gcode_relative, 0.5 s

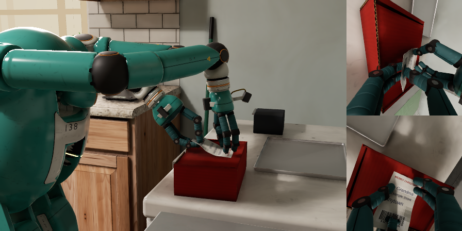R 584 6 106, 15 1 -99, 50 -86 6, 38, tips 0 -28 145, 12 27 147, -12 27 147. L 509 -5 115, 73 3 -68, 68 3 73, 0, tips 0 6 143, 12 -5 146, -12 -6 146. Base. Camera 774 -1059 435, -29 93 -23, 95 30 -1

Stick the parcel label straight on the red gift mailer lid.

T1 G91 G1 X-0.6 Y-2.4 Z-8.3 A0.0 B0.0 C0.0 S37.9
T2 M100 (middle) 0.0 1.0 -1.0
